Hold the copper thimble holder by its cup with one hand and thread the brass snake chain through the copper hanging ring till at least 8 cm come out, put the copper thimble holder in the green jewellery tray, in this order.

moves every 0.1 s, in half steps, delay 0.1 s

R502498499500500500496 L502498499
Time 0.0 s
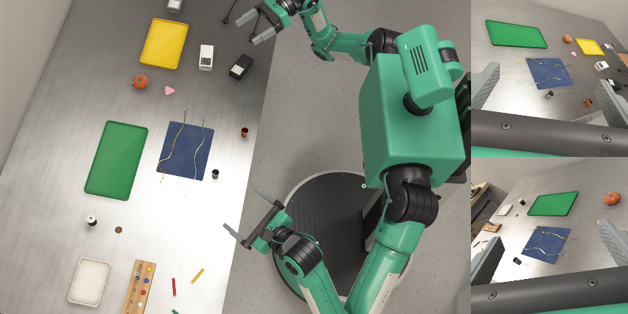C563 R530851534419530450461537585110e611918581 L526847393435532569562469572110e605904323

R489502498502504499500
R469510496503510497489
R442520491504518492500
R417528487505526490493
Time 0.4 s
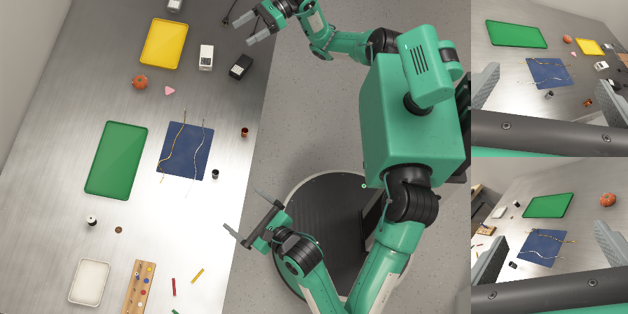C563 R525853533417532454466536587099e609917581 L526846393435532569562469572110e605904323

R407532482505532490500e431490473
R412532480507534489493e427494462
R429534474506534487500
R447536470506534487492
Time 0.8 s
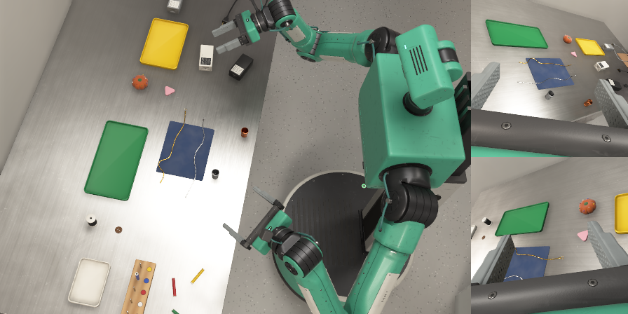C563 R506860530412541475489534593085e596915577 L526847393435532569562469572110e605904323

R468540463507534489500
R486540454509534488493e452482479
R497536450507534489500e448426544 L503498501
R502532457507532489500e441374585
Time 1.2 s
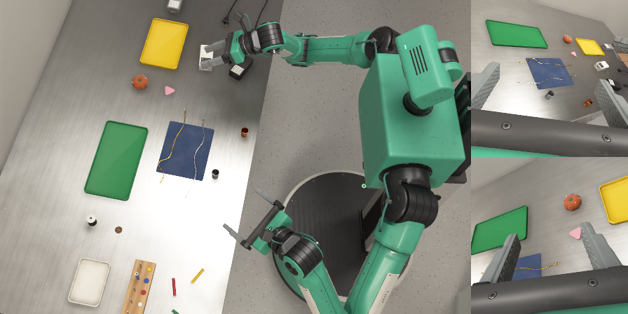C563 R500869519413550502519528594070e582908573 L526847393435532569562469572110e605904323

R503536467504530488492e435364569 L503498503
R504538469504532486500e428384525
R501540468505534485493e426418484
R498538469507534485500e430446457
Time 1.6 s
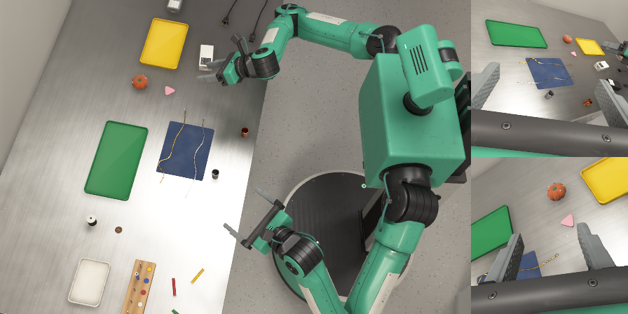C563 R500876513420556522540523589055e572888581 L527847394435532569562469572110e605904323

R494536466506532487492e434446451
R493530468504528488500e432396471
R493526475505526490493e436366474
R489526481504528488500e442370461
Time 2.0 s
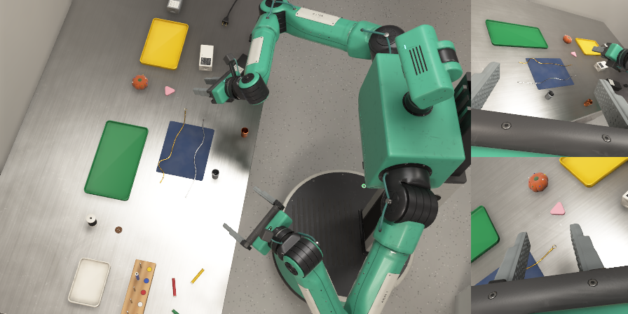C563 R498884506432560542561514578040e557873573 L526847393435532569562469572110e605904323

R482532474504532486494e445396435
R475536471504534488500e450422418
R472536469504532488500e457448415
R476544479505524490500e471466430 Le493502498
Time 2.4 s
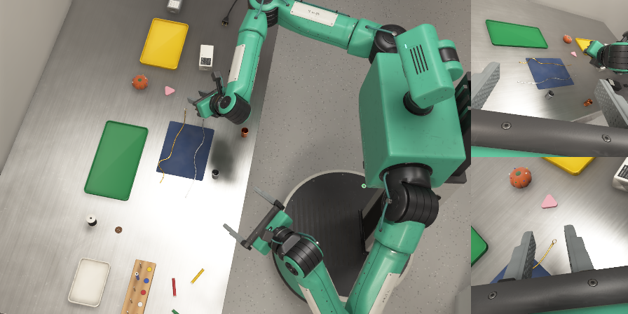C563 R493892501449563559578505562034e545850561 L526847393435532569562469572110e606904323

R481552494504516492500e481480447
R487550505501510496500e489478470 Le503496503
R494546513497504499497e493480486
R495528510498500501497e498490494
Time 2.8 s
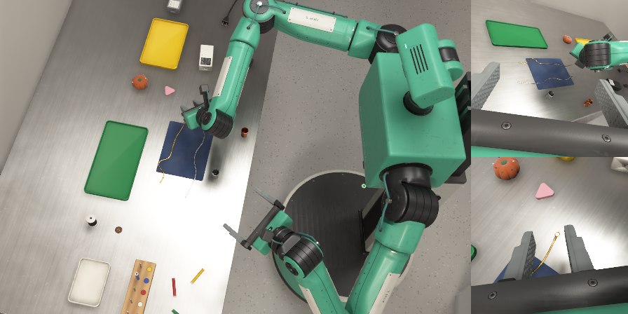C563 R489902500460564566585500553034e541844549 L527847393435532569562469572110e606904323

R498508505e499494498
hold
hold
hold
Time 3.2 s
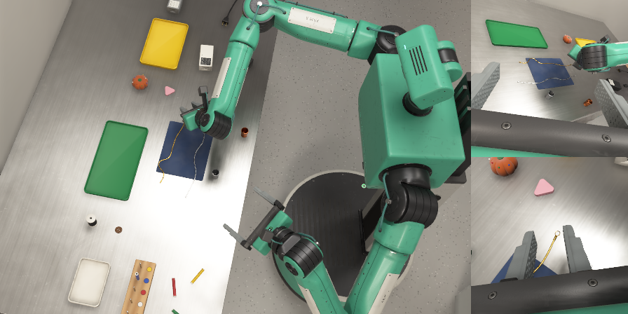C563 R489905500459564565585500553031e541842549 L526847393435532569562469572110e606904323

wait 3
R503498503 L504496505
R504496505
hold
hold
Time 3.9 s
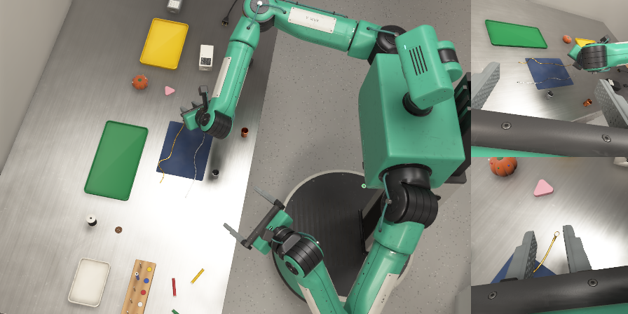C563 R489904501459564565585500553031e541842549 L527846394435532569562469572110e605904323

hold
R499510504500500500497
R496522508e495500493
R491536512500500500495e498490488 L503498503
R488542515500500500494e496492489
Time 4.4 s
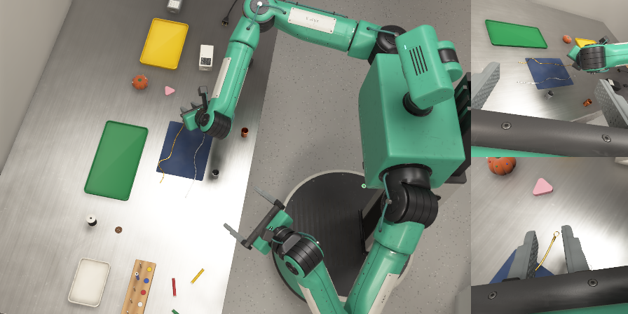C563 R488908501459564565585500553023e540841548 L527846394435532569562469572110e605904323

R491540512e495506491
R498530507e497510492
R501520502
R501510502
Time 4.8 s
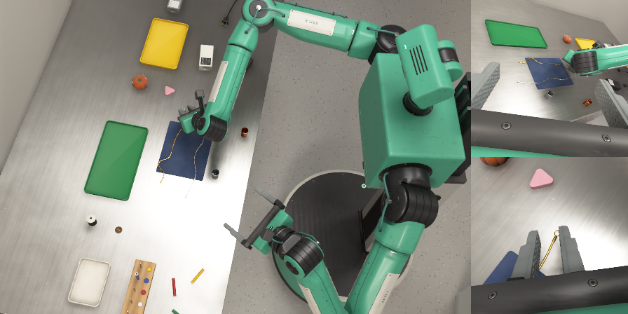C563 R486915503460564566585500553022e540842547 L527847394435532569562469572110e606904323

R503504501
hold
hold
hold
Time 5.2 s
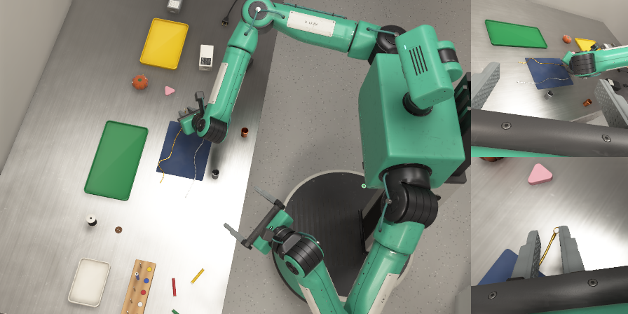C563 R486917503460564565585500553022e540843546 L527846394435532569562469572110e605904323

R501502502
R501506502
hold
hold
hold
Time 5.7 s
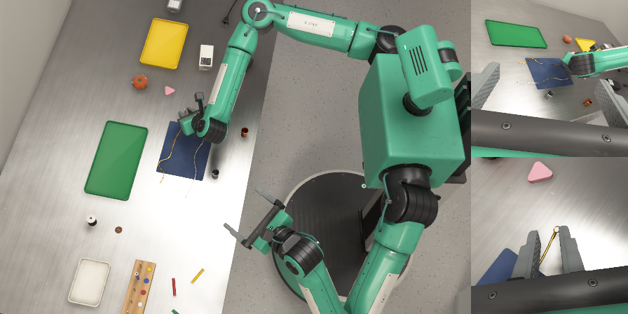C563 R486918503460564565585500553022e540843546 L527846394435532569562469572110e605904323

R503502501
R503506501
hold
hold
hold
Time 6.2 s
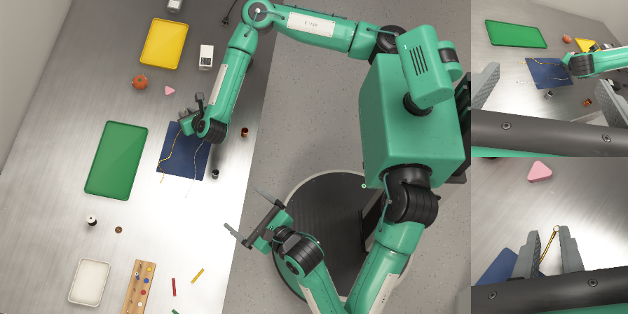C563 R486918503459564566585500553022e540844546 L527846394435532569562469572110e605904323

hold
R503502503498500501484
hold
hold
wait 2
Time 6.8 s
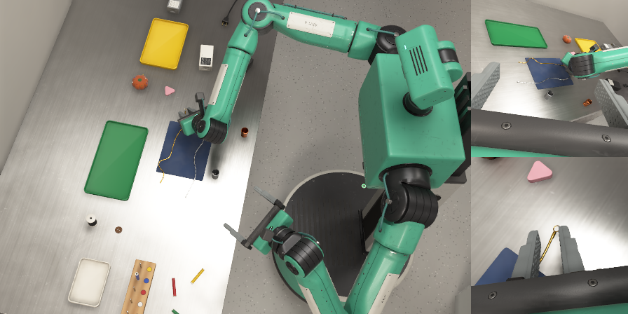C563 R486918503459564565585500553022e540844546 L527846394435532569562469572110e605904323

hold
R498500501
hold
hold
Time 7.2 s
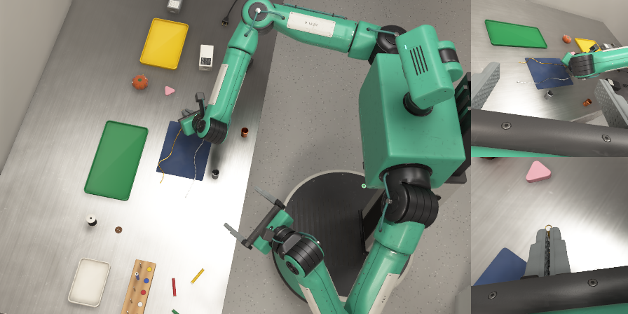C563 R487918503460564566585500553003e540844546 L527846394435532569562469572110e605904323

R501492502
R500480500500498500500
R498456488500494500500 L501498502
R494434470500488500500 L499500503
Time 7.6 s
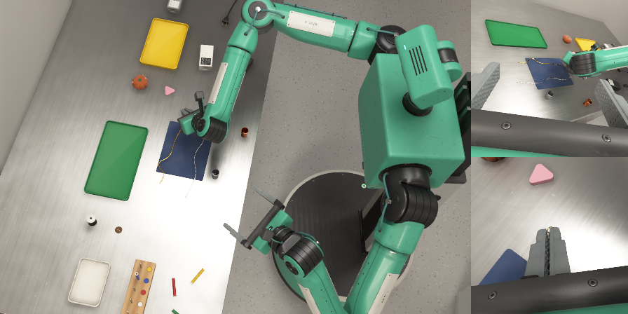C563 R486916503459564565585500553003e540843547 L527846394435532569562469572110e605904323

R488420447501478502500 L493504505
R482418430501470502500 L489506506497498499500
R478416421499466503500 L489506504
R478416419501466502500 L489506504
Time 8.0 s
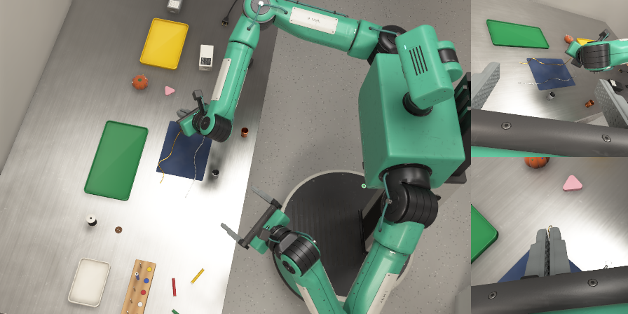C563 R483900491448563557574500567003e540834543 L524848394435533568561469573110e605904323

R480414420501466502500e501448466 L488508508498498501500
R481414422501466502500e504446469 L486508514496498499486
R481408428499464503500 L481512524495496498500
R482404436499464503500 L477516536495496498470
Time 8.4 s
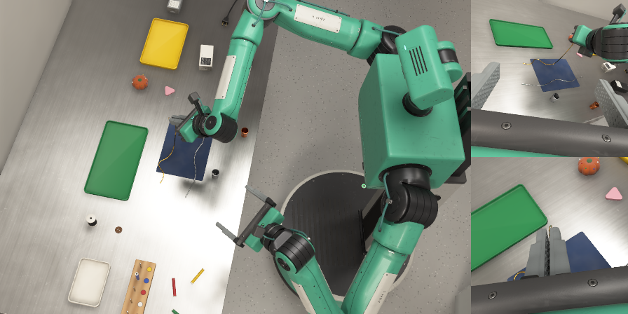C563 R478882473435563542555501584003e540823537 L521850396434535567560470574110e603904324

R482400443501464502500 L472520548492494496500
R484396444501464502500 L472524554492494496460
R484394444499464503500 L471524557492494496475
R486398448499464503500 L474524558492494496483
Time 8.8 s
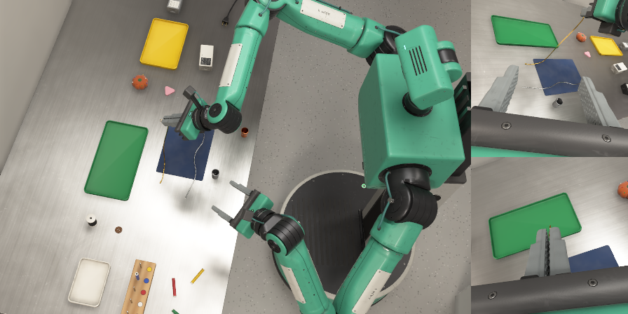C563 R474861461425562524531501595003e542813536 L515855406433540562556472578064e595903327

R489402457501466502500e514462504 L481526560490494497500
R492408471501468502500e514464510 L493530564490492495496
R497416486499470503500e514472523 L509530567490492495500e462514547
R501426502499472503500 L521534571490492495500
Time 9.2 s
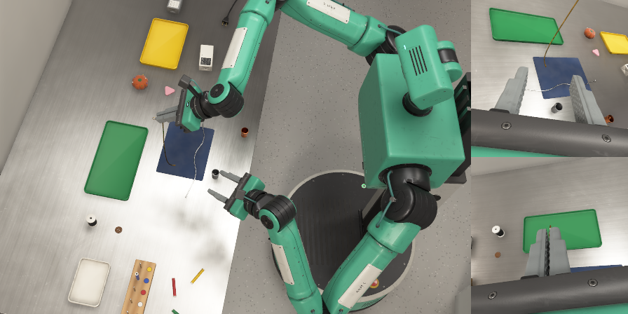C563 R471841452421561506508501600003e545805537 L511861418431546556551476583049e586904335

R505432513499476503500 L534538577488492496500
R506438523501478502500 L542540578487492494500
R508440529501478502500 L548540581487492494500
R509440531501478502500 L548542581489492493500
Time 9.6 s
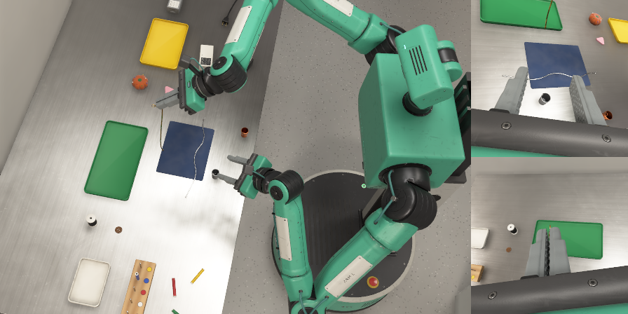C563 R472828455421560491490501599003e549801545 L518869434430553548545481587049e579907346

R509440531501478502500 L548540581490492495500
R508440529500478500500 L549540578487490494500e456492556
R508442529500478500500 L549540580487490494500e438462541
R508440529499478503500 L549540578487492494500e430444537
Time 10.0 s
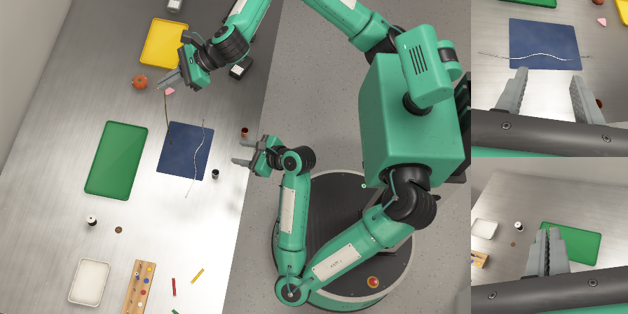C563 R473815461423560479474501597003e553799555 L528878451429559538538487591049e571909360

R510442528499478503500 L549542578489492493500e431442550
R510440528501478502500 L549542578489492493500e431438563
R510442528501478502500 L549542580489492493500e436438576
R509442526500480500500 L548540576489492493500e443436584
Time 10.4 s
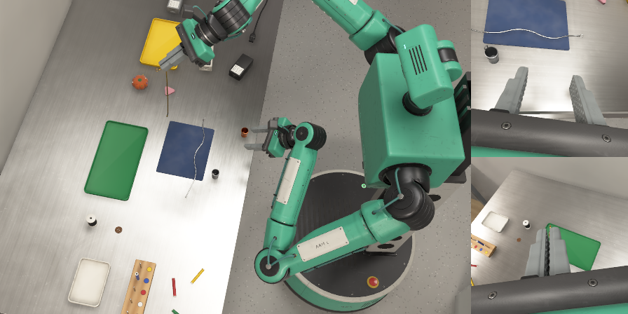C563 R474803467426559467459500591003e557799563 L538888467429565528532494595049e556897371

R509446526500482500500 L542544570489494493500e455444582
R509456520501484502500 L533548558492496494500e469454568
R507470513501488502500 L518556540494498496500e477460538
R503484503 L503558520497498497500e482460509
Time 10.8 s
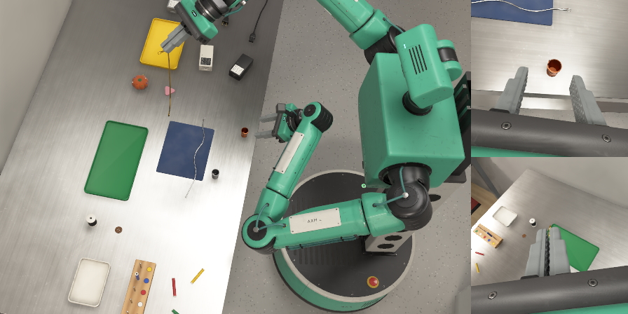C563 R475793472431558457447500585003e559799567 L545898481430569520527499596049e546885388

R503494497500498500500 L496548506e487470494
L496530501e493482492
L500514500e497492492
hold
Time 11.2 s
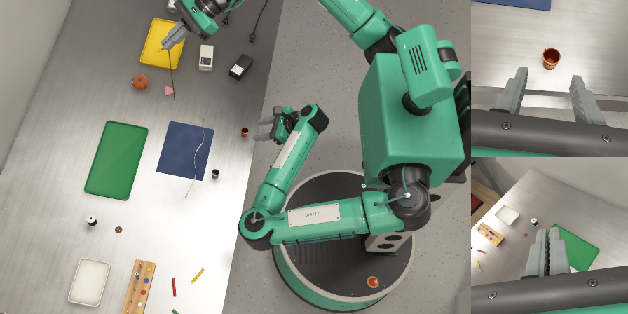C563 R476792472432558456446500584003e560799567 L544907483431570519526500596049e543879390

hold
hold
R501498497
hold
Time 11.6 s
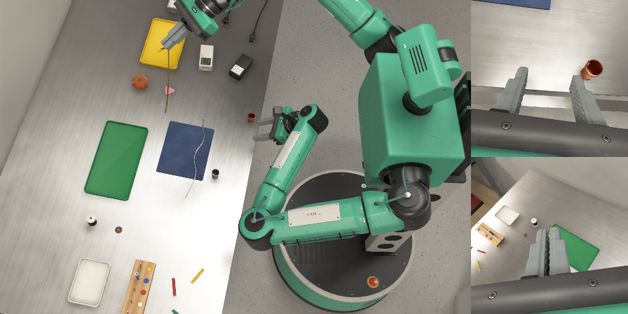C563 R476792473432558456446500584003e560799567 L544907483431570519527500596049e543879390

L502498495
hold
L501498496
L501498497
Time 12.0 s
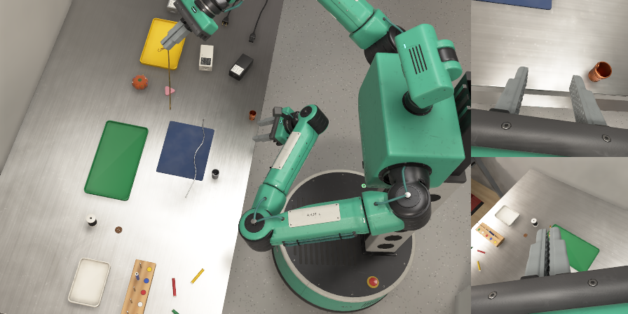C563 R475792473432558456446500584003e559799567 L544907483431570519527500596049e543879389

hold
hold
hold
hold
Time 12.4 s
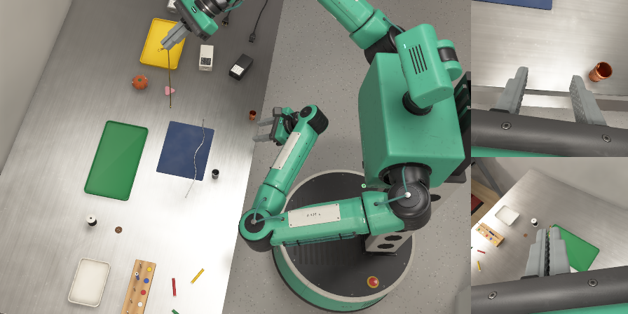C563 R475792473432558456446500584003e559799567 L544907483431570519527500596049e543879389

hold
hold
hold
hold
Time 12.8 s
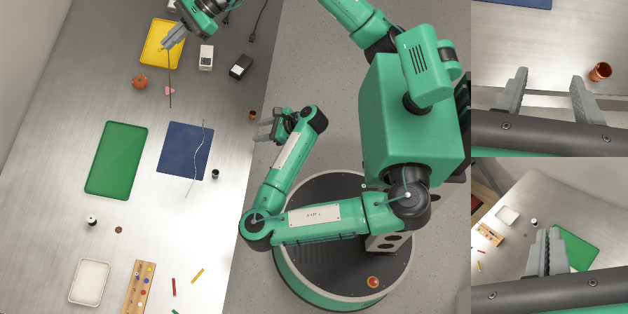C563 R475792473432558456446500584003e559799567 L544907483431570519527500596049e543879389

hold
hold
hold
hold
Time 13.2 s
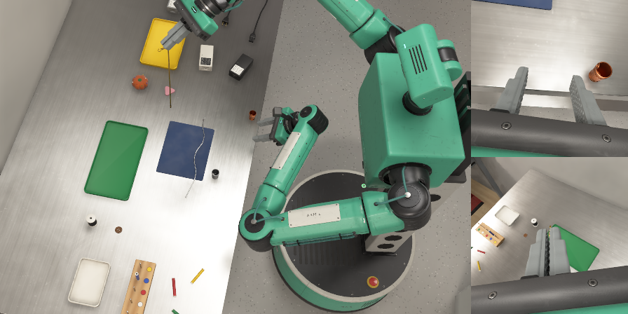C563 R475792473432558456446500584003e559799567 L544907483431570519527500596049e543879389

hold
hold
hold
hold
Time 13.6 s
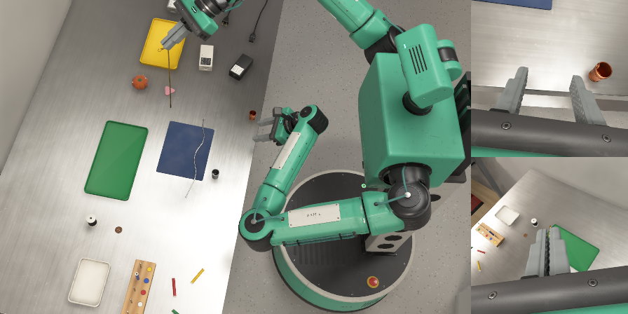C563 R475792473432558456446500584003e559799567 L544907483431570519527500596049e543879389

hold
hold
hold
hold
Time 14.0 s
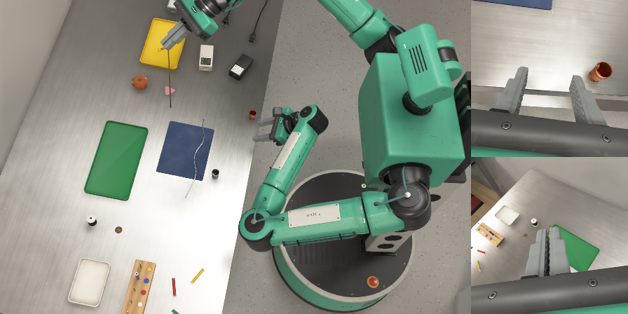C563 R475792473432558456446500584003e559799567 L544907483431570519527500596049e543879389

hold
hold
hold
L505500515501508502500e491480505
